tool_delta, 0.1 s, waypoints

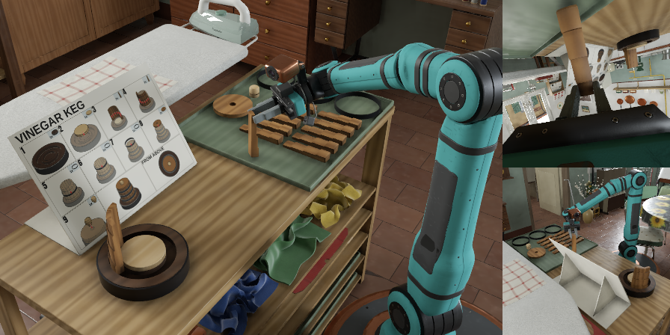R 11 800 1293, -89 28 -36, 37 0 -93, 25. Camera 938, 0 60 80, 100 0 0

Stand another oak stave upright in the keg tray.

R506500501500500500489
